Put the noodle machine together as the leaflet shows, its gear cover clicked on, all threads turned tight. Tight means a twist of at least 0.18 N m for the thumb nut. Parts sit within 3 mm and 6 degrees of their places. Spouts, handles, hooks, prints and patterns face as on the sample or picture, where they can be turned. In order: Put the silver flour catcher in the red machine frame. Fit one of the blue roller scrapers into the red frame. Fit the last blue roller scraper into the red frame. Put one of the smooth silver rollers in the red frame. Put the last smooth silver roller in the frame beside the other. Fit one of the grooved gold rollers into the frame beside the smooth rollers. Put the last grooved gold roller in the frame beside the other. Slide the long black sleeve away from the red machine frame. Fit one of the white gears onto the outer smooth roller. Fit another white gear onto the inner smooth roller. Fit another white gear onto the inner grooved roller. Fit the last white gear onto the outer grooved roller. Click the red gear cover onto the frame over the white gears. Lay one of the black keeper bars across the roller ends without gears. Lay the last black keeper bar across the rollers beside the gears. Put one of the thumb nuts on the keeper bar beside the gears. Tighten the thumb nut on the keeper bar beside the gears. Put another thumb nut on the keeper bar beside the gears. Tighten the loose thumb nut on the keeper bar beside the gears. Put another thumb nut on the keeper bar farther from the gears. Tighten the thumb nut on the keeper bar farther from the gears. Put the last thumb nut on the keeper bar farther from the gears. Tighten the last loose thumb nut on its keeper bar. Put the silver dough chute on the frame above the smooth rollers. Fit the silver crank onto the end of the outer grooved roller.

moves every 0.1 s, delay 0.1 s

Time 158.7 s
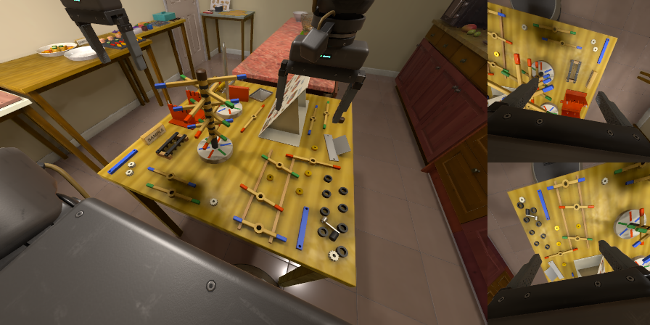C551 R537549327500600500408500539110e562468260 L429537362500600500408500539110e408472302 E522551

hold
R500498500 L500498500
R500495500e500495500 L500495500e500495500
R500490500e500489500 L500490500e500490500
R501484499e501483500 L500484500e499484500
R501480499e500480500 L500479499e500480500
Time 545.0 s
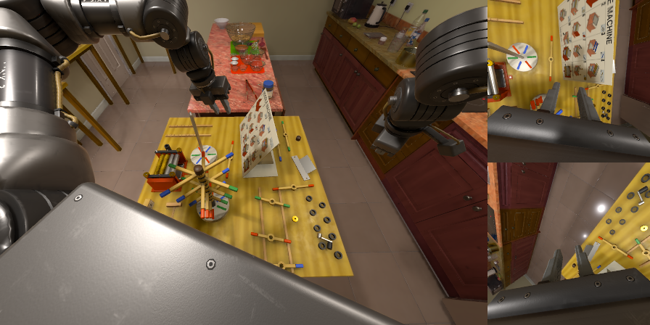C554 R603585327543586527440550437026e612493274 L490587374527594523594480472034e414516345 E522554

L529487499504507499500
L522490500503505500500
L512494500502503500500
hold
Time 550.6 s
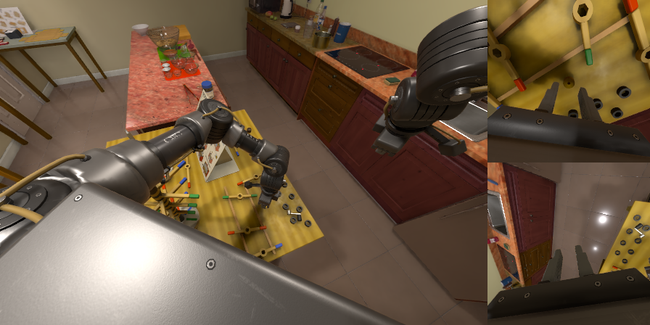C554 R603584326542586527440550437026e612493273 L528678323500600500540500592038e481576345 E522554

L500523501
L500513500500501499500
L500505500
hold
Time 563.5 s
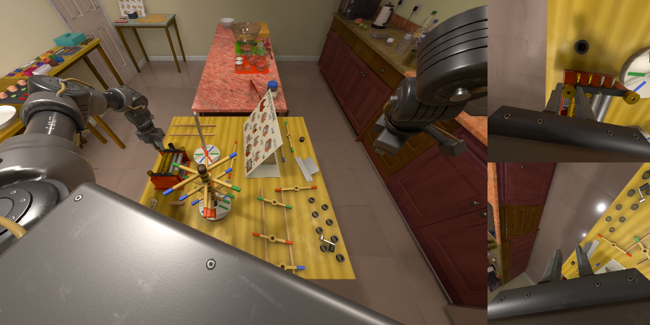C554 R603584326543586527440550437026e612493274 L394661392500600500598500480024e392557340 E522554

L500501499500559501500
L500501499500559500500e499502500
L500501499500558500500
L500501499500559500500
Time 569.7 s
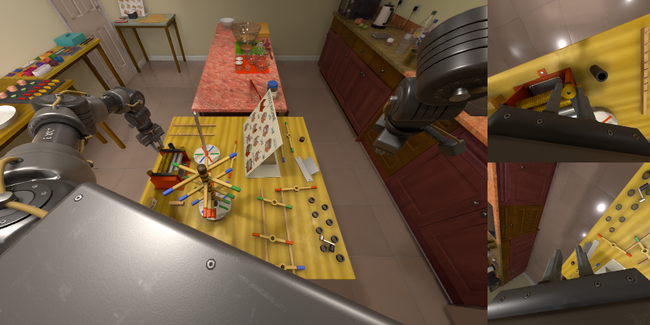C554 R603584326543586527440550437026e612493274 L394661391501600500563500577025e390565337 E522554

L500500500500561500500
L500500500500561500500
L500500500500561500500
L500500499500561500500
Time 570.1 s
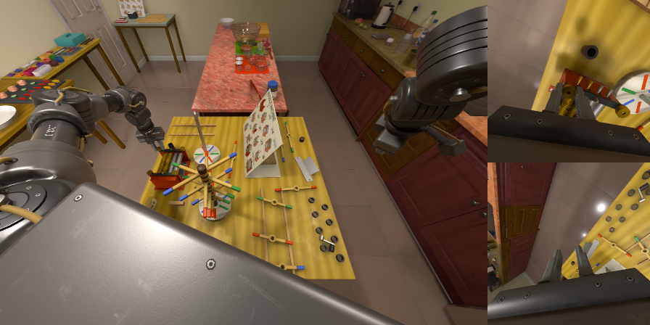C554 R603584326542586527440550437026e612493274 L394661392500600499600500497025e391563338 E522554

L500500499500561500500e501489502
L500500499500560500500
L500500499500561500500
L500500499500561500500
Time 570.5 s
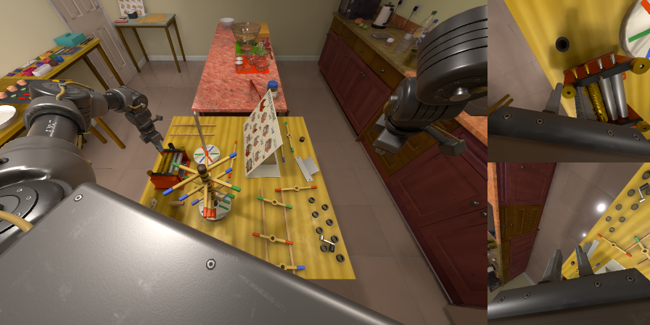C554 R603584326543586527440550437026e612493273 L394661392500600499567500426025e391559339 E522554

L500500499500557500500
L500500499500538500500
hold
L500500499500503500500
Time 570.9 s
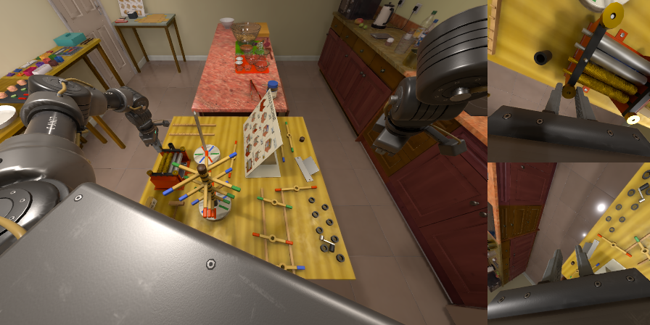C554 R603584326543586527440550437026e612493273 L394661392499600500519500402025e392557340 E522554

hold
hold
L500500499500477500510
L500500499500455500508
L500500499500440500500
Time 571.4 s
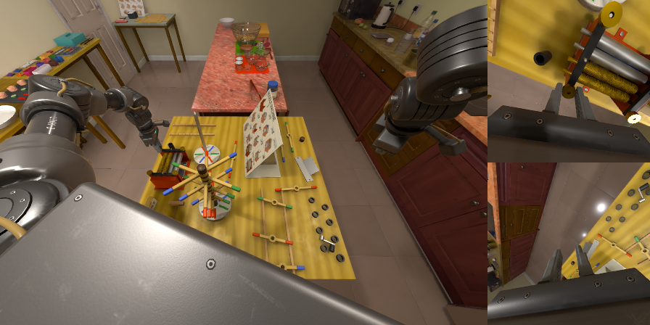C554 R603584326543586527440550437026e612493273 L394661392499600499526500404025e392557340 E522554

L500500499500438500500
L501499500501438500500
L500500501500439500500
L500500500500438500500
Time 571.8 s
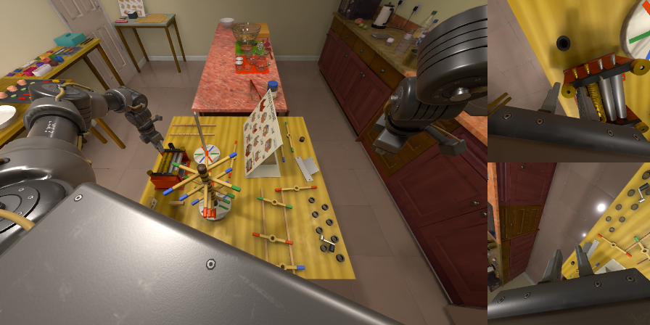C554 R603584326542586527440550437026e612493274 L394661391500600499592500461033e390561338 E522554

L500500500500438500500
L501499500500439500500e498504497
L500500500500439500500
L500500500500439500500
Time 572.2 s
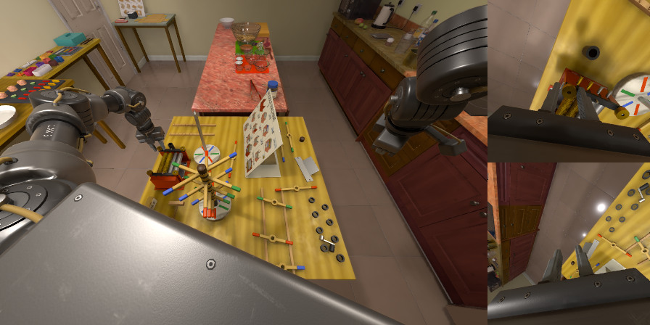C554 R603584326543586527440550437026e612493273 L394661391501600499591500541033e390564337 E522554

L500500500500438500500
L501499500500438500500
L500500500500439500500
L500500500500439500500
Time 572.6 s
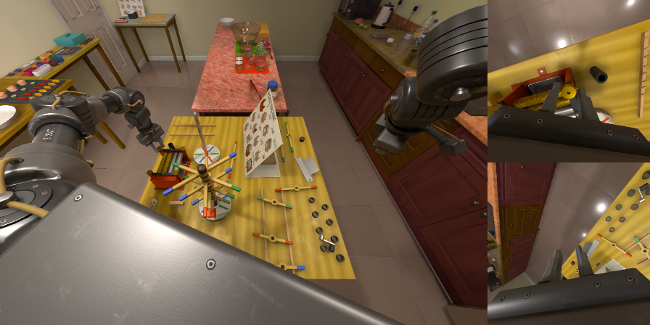C554 R603584326543586527440550437026e612493273 L394661391501600500533500594033e389567336 E522554

L500500500500439500500
L501500500500438500500
L500500500500438500500
L500500500500438500500e500503499
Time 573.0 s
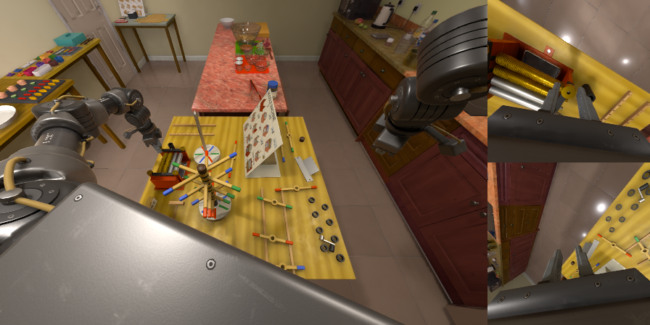C554 R603584326543586527440550437026e612493274 L394661392500600500453500588033e389570335 E522554

L500500500500440499500
L500499500500439499500
L500500499500439500500
L501500500500439500500
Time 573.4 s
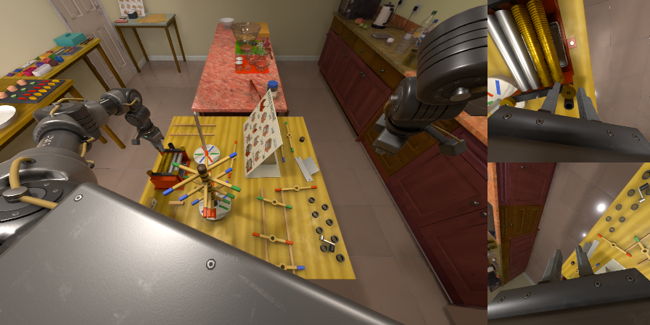C554 R603584326542586527440550437026e612493273 L394661392500600501404500527033e389571335 E522554

L501500500500439500500
L500500500500439500500
L500499499500443500500
L499500499500461500500
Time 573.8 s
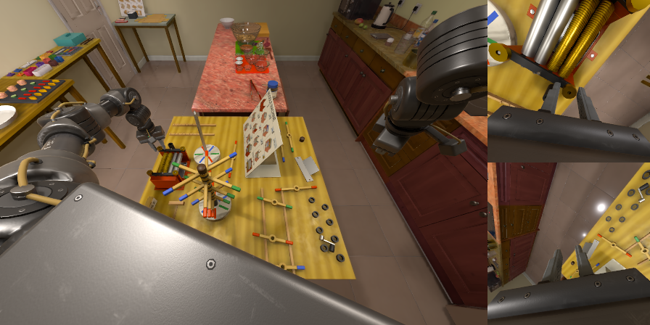C554 R603584326543586527440550437026e612493273 L394661392499600501414500449033e390574334 E522554

L500499500500482500500
L500500500
hold
hold
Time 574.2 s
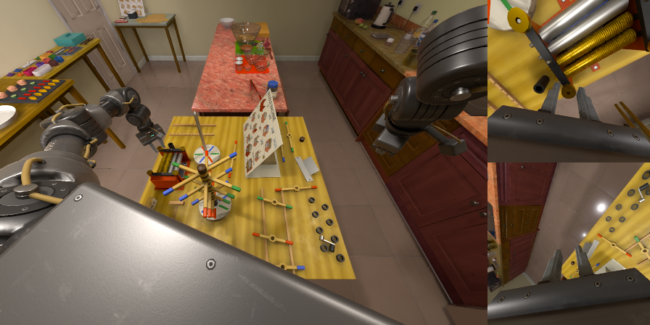C554 R603584326543586527440550437026e612493274 L394661392499600500429500429033e390574334 E522554

L500500500500523500485
L500500500500545500500
L500500500500559500500
L500500499500561500500
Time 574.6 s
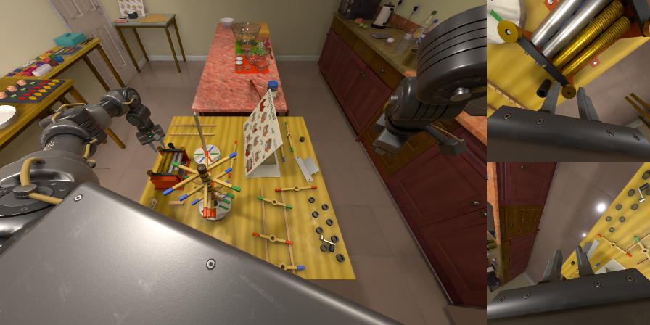C554 R603584326543586527440550437026e612493273 L394661392499600501409500460026e390573334 E522554

L500499499500562500500e498491503
L500499499500562500500
L500499499500561500492
L500499499500561500500
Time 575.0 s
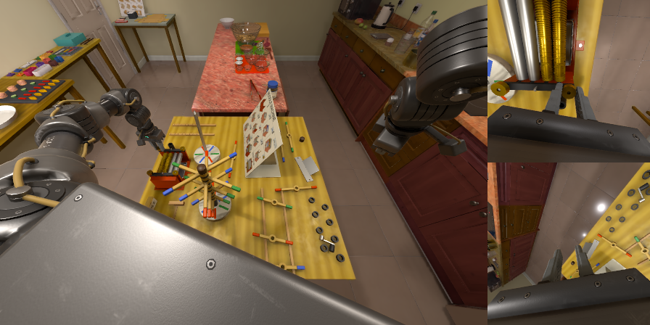C554 R603584326543586527440550437026e612493273 L394661392500600501408500539025e389571335 E522554

L500499499500561500500
L500499499500562500500
L500499499500562500500
L500500499500561500500
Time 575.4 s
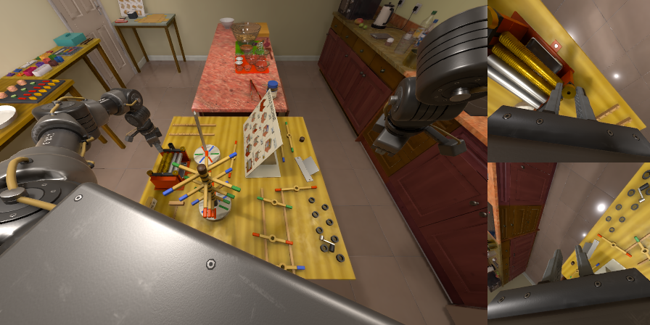C554 R603584326543586527440550437026e612493273 L394661391501600500466500594025e389568336 E522554

L500500499500561501500
L500500499500561501500e502490504
L500500499500561501500
L500500499500561500500
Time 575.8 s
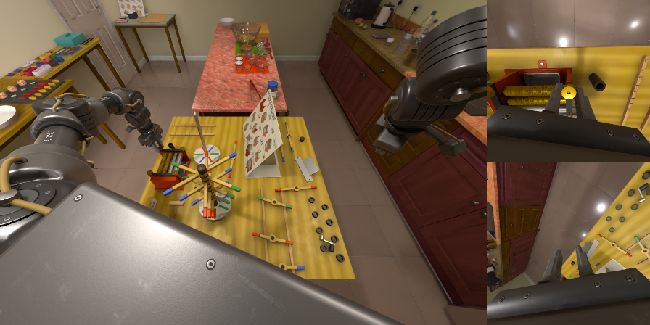C554 R603584326543586527440550437026e612493274 L394661392501600500535500594025e390566337 E522554

L500500499500561500500
L500500499500561500500
L500500500500561500500
L500500500500562500500
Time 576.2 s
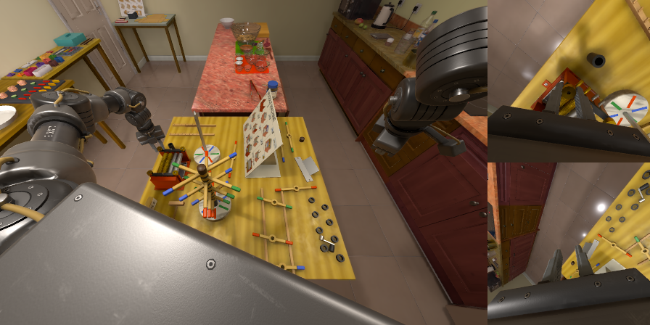C554 R603584326542586527440550437026e612493274 L394662391500600499596500529025e390563338 E522554

L500500500500561500500
L500500500500561500500
L500500500500561500500
L500500499500561500500
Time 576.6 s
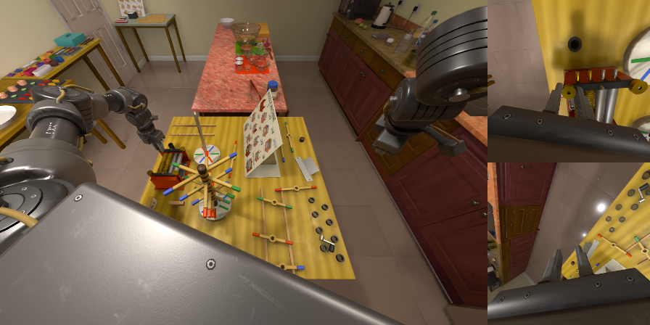C554 R603584326543586527440550437026e612493274 L394662392500600499587500450025e391560339 E522554

L500500499500561500500
L500500499500557500500
L500500499500539500500
hold
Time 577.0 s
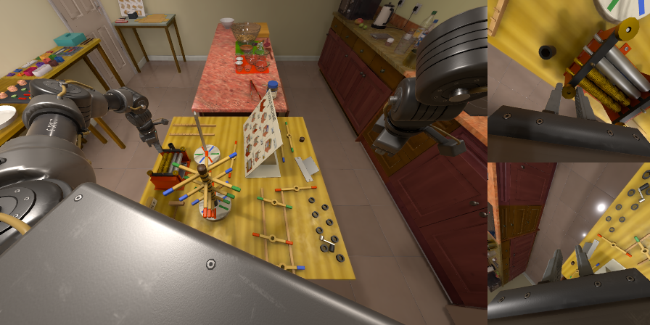C554 R603584326543586527440550437026e612493274 L394662392500600500527500404025e392558340 E522554

hold
hold
L500500499500477500510e500500501
L500500499500454500508
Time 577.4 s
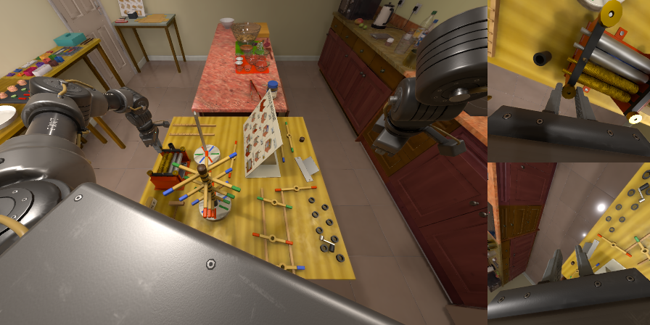C554 R603584326543586527440550437026e612493274 L394662392500600500520500402025e392558340 E522554

L500500499500440500500
L500500499500438500500
L500500499500438500500
L500500500500438500500
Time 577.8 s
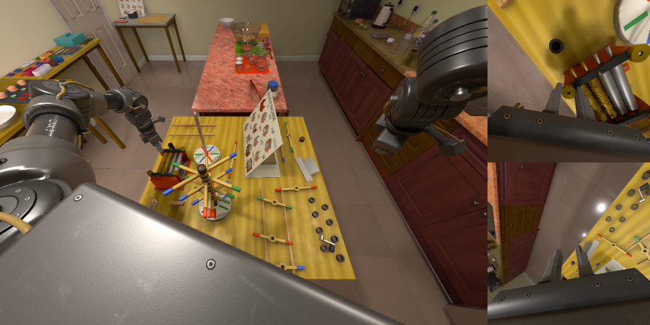C554 R603584326543586527440550437026e612493273 L394661391500600499576500436025e391559339 E522554

L501500500500439500500
L501499500500438500500
L500500500500438500500
L500500500500439500500
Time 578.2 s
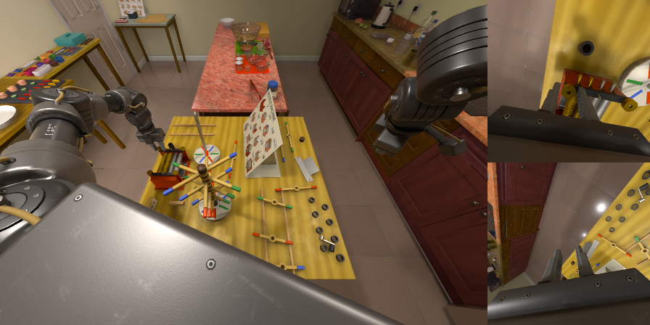C554 R603584326542586527440550437026e612493273 L394661391500600499597500522033e390564338 E522554

L500500500500439500500
L501499500500439500500
L500499500500439500500
L500500500500438500500
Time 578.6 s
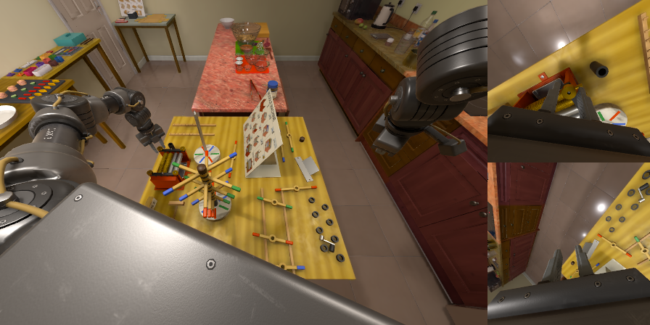C554 R603584326543586527440550437026e612493274 L394661391501600500551500586033e390567337 E522554

L500500500500438500500e500505500
L500500500500439500500
L501500500500438500500
L500500500500439500500
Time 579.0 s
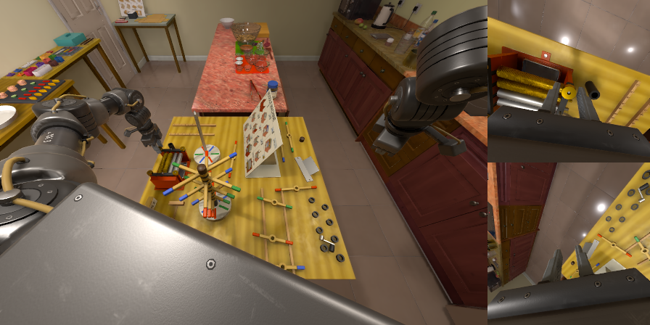C554 R603584326543586527440550437026e612493274 L394662392500600500471500596033e389569336 E522554

L500500500500439499500
L500500500500438499500
L500500499500439500500
L500500500500439500500
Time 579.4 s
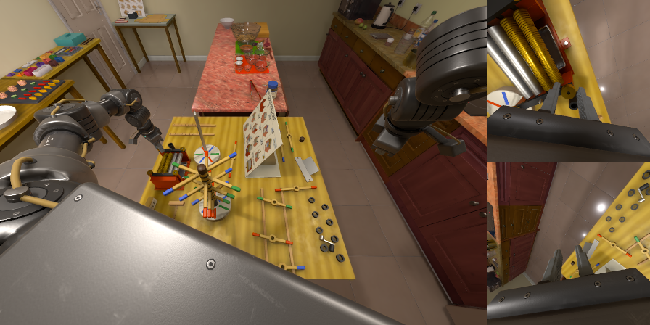C554 R603584326543586527440550437026e612493274 L394662392501600501410500544033e389572335 E522554

L500499500500439500500
L500499500500439500500e501503500
L500500499500439500500
L500500500500443500500
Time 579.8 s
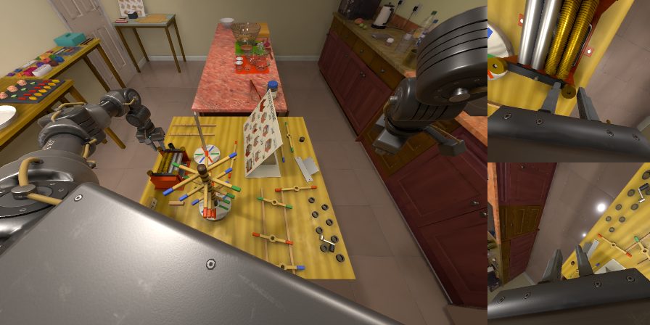C554 R603584326543586527440550437026e612493274 L394661392499600501406500465033e390573334 E522554

L500500499500461500500
hold
hold
L500500500500500500500
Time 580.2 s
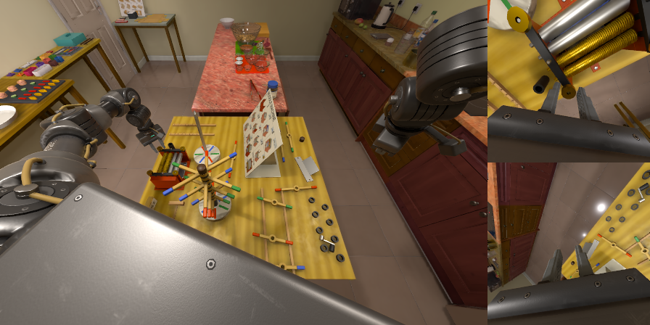C554 R603584326543586527440550437026e612493274 L394661391499600500431500428033e390575334 E522554

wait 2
L501500500500523500485
L501500500500545500500
L500499500500560500500
L500499500500562500500
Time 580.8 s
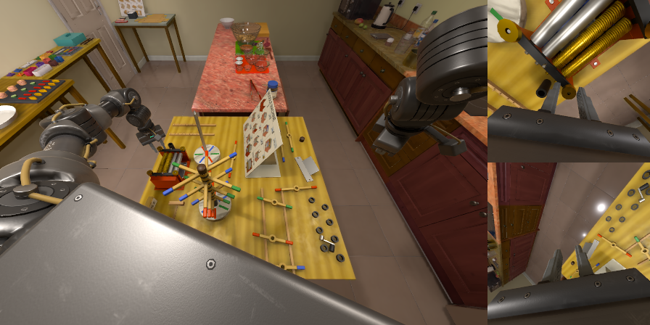C554 R603584326543586527440550437026e612493273 L394662391499600501409500458024e390574334 E522554

L500499500500561500500
L500499500500561500500
L500499500500561500493
L500499500500561500500e500491503
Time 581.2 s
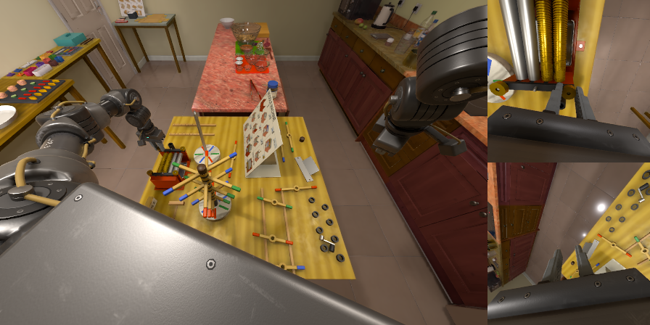C554 R603584326543586527440550437026e612493274 L394662392500600501407500538024e389571335 E522554

L500499500500561500504
L501499500500562500500
L501499500500562500500
L501499500500561500500
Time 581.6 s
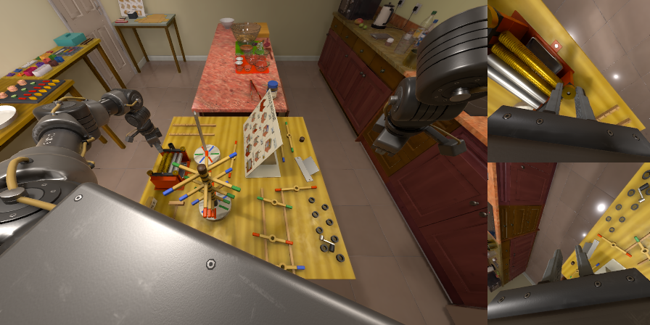C554 R603584326543586527440550437026e612493274 L394662392501600501455500589024e389569336 E522554

L501499499500561501500
L501499499500562501500
L501499499500561500500
L501499499500562500500
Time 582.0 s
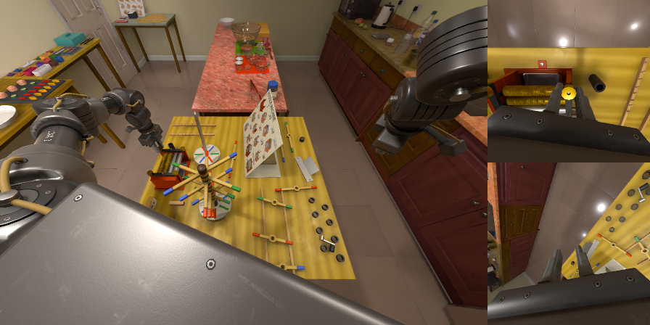C554 R603584326543586527440550437026e612493273 L394662391500600500534500594024e390567336 E522554

L501499499500562500500e502490505
L500499499500562500500
L500500500500561500500
L500500500500562500500
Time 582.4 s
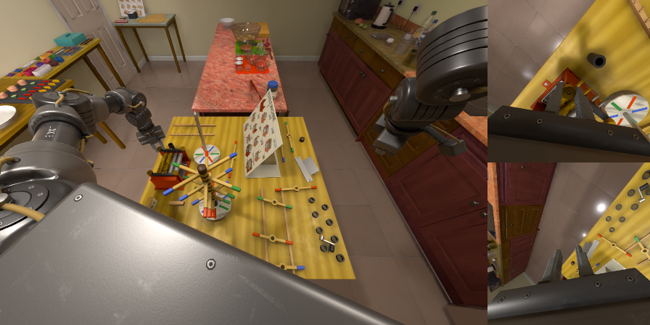C554 R603584326543586527440550437026e612493274 L394662392500600499592500540023e391564338 E522554

L500500500500561500500
L500500500500559500500
L500500500500546501500
L500500500500500500500
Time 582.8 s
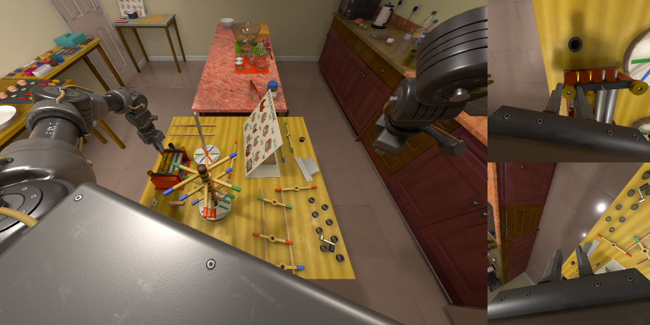C554 R603584326543586527440550437026e612493274 L394662392500600500588500453023e391561339 E522554

hold
hold
hold
hold
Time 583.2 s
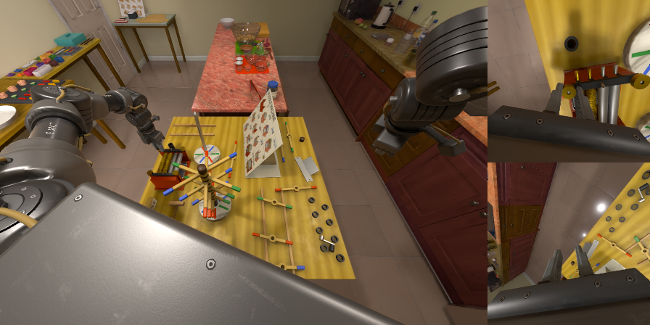C554 R603584326543586527440550437026e612493274 L394662392500600500592500461023e391561339 E522554

L500500500500502500490
L500500500500515500500
L500500500500527500500
L500500500500524500500
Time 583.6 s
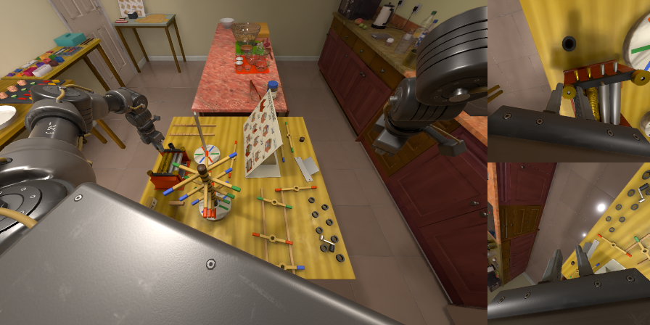C554 R603584326543586527440550437026e612493274 L394662392500600500584500446023e391561339 E522554

hold
L500500500500503500500
hold
hold
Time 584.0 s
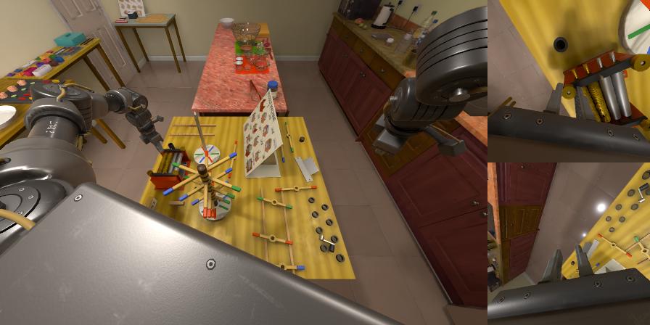C554 R603584326543586527440550437026e612493274 L394662392500600500578500437023e391560339 E522554

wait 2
L501500500500515500500
L501500500500528500500
L501500500500525500500
L501500500500512500500
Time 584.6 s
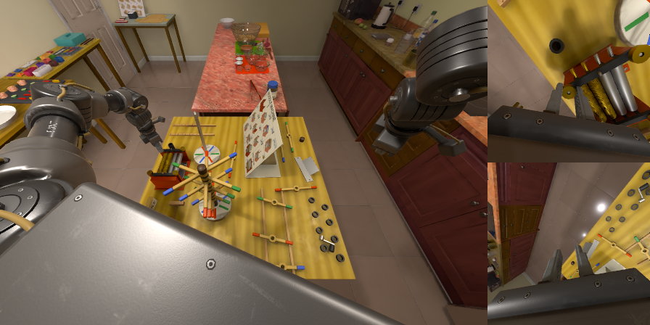C554 R603584326543586527440550437026e612493274 L394662392500600500566500425023e391560339 E522554

hold
hold
L501500500500508500500
L501500500500513500500
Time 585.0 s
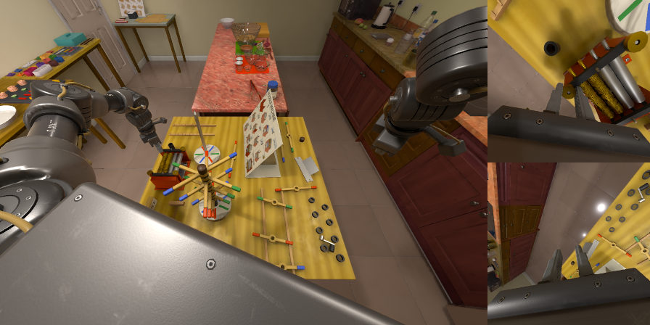C554 R603584326543586527440550437026e612493274 L394662392500600500558500418023e391559339 E522554

L501500500500512500500
hold
hold
hold
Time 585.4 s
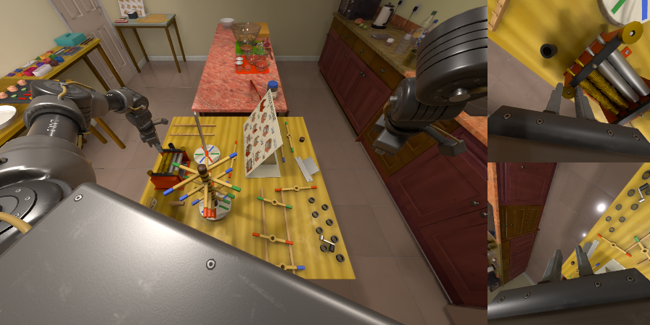C554 R603584326543586527440550437026e612493274 L394662392500600500547500412023e392559339 E522554

L501500500500515500500
L501500500500527500500
L501500500500525500500
hold
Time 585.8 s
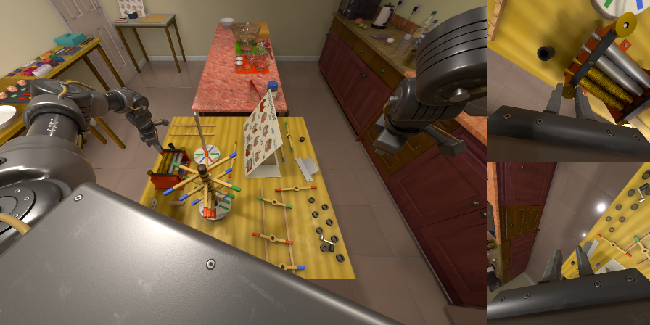C554 R603584326543586527440550437026e612493274 L394662392499600500529500404023e392558340 E522554

hold
hold
L500500500500502500510
hold
hold
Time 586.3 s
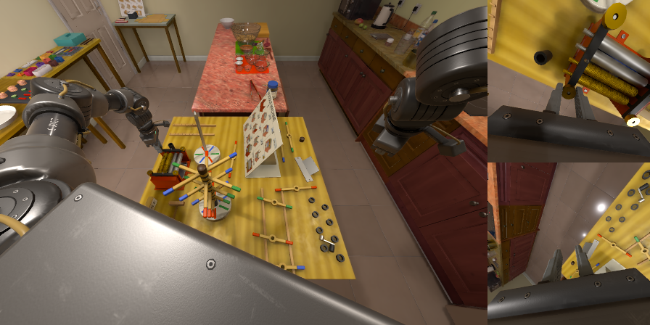C554 R603584326543586527440550437026e612493274 L394662392499600500524500403023e392558340 E522554

hold
hold
hold
L500494499
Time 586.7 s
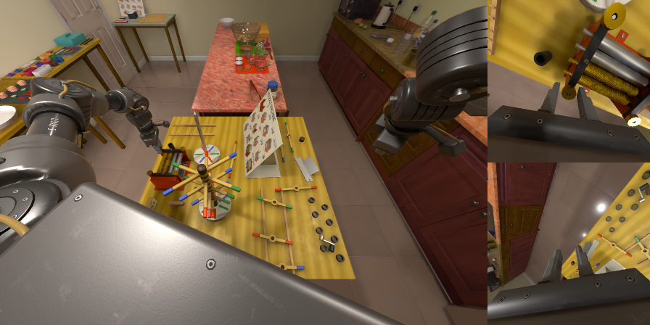C554 R603584326543586527440550437026e612493274 L394662392499600500523500403033e392558340 E522554

L500485499
L500478499
L500477500
L500483500
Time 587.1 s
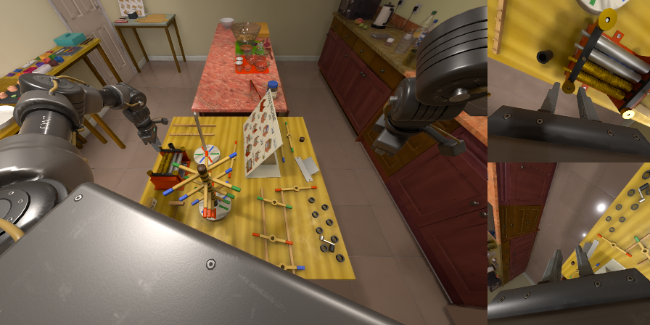C554 R603584326543586527440550437026e612493274 L394656391499600500522500403033e390555339 E522554

hold
L500498500
hold
hold
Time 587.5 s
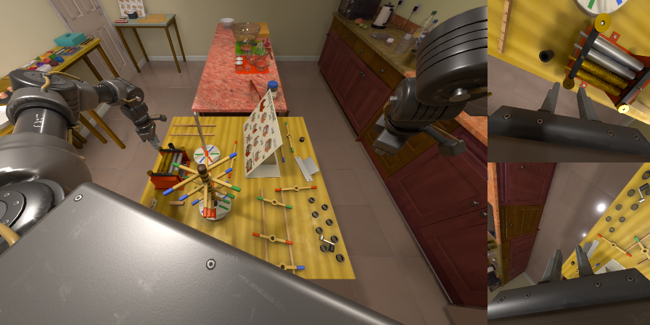C554 R603584326543586527440550437026e612493274 L394653392499600500522500403033e389553338 E522554

L510493498501503499500
L522486496501506498500
L535477494502510497500
L542473493503512497500e492483495
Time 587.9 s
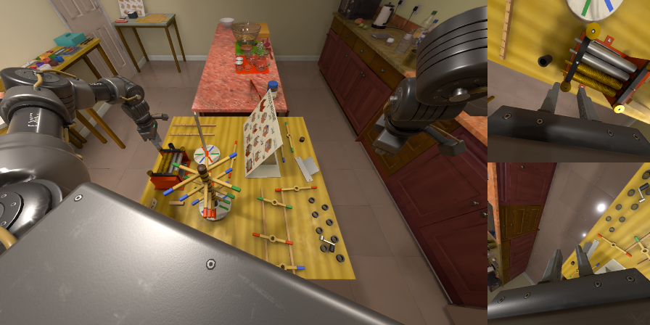C554 R603584326543586527440550437026e612493274 L401649390502600501515501401033e387550337 E522554

L547469493504513496500e492480495
L549468492504514496500
L550468492504514496500
L550468492504514497500
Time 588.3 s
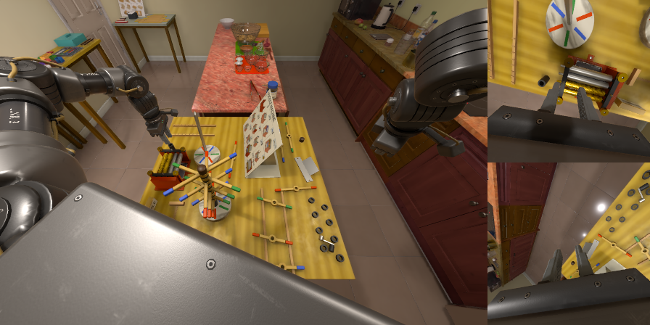C554 R603585326543586527440550437026e612493274 L417639388506600506500506400033e385545335 E522554

L550468492504514497500
L551468492504514497500
L551468492505514497500
L550468492505514497500
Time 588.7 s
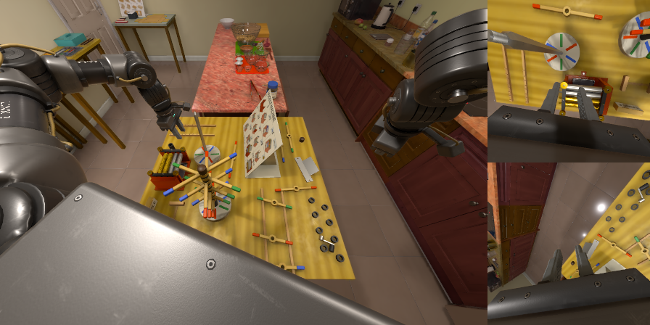C554 R603585326543586527440550437026e612494274 L438625384512599511479513403033e388539337 E522554

L550467492505514497500e515482508
L550467492505514497500
L550467492506514498500
L550467492506514498500
